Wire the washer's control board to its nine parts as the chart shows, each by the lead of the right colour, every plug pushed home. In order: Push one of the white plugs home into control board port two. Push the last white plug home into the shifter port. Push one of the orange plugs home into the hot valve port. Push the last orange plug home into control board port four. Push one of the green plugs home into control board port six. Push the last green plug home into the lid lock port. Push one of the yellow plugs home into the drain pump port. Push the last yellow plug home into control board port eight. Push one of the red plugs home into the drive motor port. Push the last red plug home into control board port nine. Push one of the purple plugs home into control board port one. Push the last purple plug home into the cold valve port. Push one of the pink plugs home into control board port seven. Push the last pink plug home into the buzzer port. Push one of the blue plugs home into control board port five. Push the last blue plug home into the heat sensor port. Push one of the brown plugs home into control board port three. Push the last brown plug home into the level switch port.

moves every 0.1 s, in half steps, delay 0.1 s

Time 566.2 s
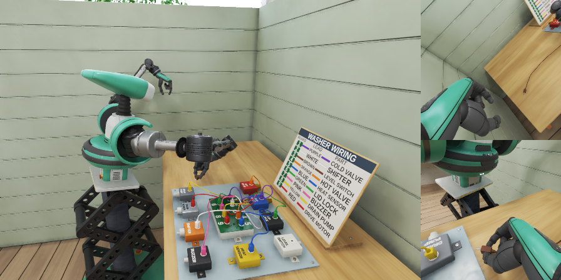C518 R485632519467587463426500568003t515532624i516557625m506544566r490541558l478541553e488574449 L426552662500600500400500502016t515475624i516432625m507457574r490460565l479461560e348565650

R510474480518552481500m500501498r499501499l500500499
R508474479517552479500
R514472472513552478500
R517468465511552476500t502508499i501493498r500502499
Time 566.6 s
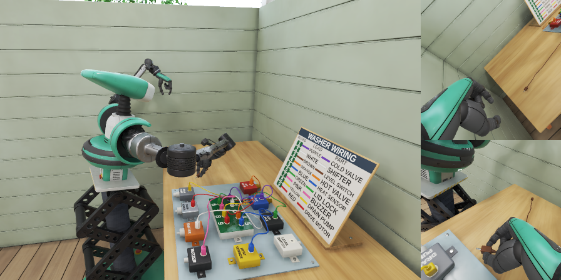C518 R488628516471595486456500590004t515532624i516557625m506545564r490541557l478541552e473578430 L426552662500600500400500502016t515475624i516432625m507457574r490460565l479461560e348565650

R526466452509552475500
R534462442507552475500t502509498i501491497m500500499l500501499e401550445
R542460433503552474500t502511497i502489496e410552459
R545458432501552474500t502512496i502488495r500500499
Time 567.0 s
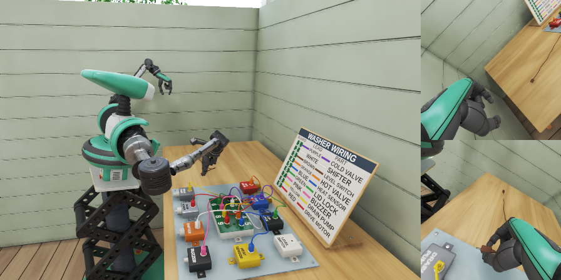C518 R495620505486599499491499600003t516533624i516557625m506545563r490543556l478542551e454587419 L426552662500600500400500502016t515475624i516432625m507457574r490460565l479461560e348565650

R545460430497552473500t502514495i503486494
R545460430495552474500t502516494i503485494
R543460431493550474500
R544460434491550476500e460518494
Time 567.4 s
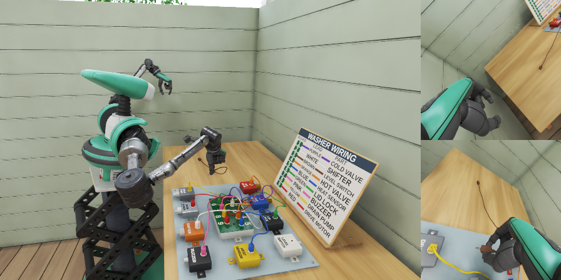C518 R505612491504600499528500596002t516533624i518557625m506545563r490543556l478542551e441592415 L426552662500600500400500502016t515475624i516432625m507457574r490460565l479461560e348565650

R544460434489552475500t502515495i501485494e468510496
R545460432486552477500e482504498
R542468423484552478500e482502498
R540478412482552478500e480502500
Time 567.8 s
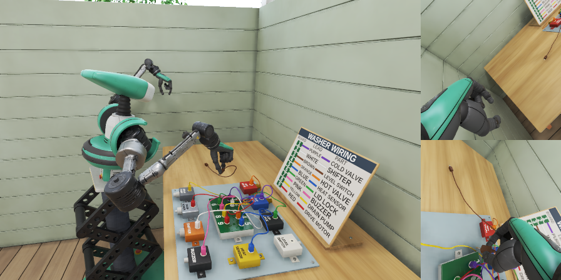C518 R515605477518597487560500580002t516533624i516557625m506545563r490543556l478542551e436594415 L426552662500600500400500502016t515475624i516432625m507457574r490460565l479461560e348565650

R534496405480550479500e468502497
R526522401479546485500e458504495
R521538417482536488500e461504500
R516554444487526493500e464504499
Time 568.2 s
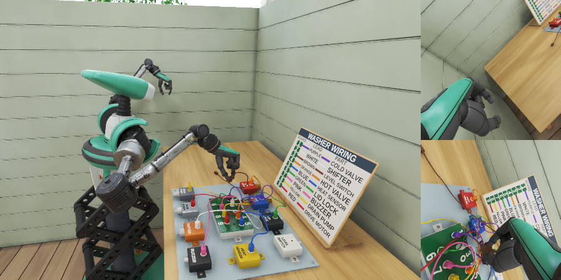C518 R521607457522592468582500557002t516533624i516557625m506545563r490543556l478542551e428595414 L426552662500600500400500502016t515475624i516432625m507457574r490460565l479461560e348565650

R508560471493514494500e471504502
R502562488e477504503
R505554495498500500500e480504500
R507546495t500510497i502489496e488500500
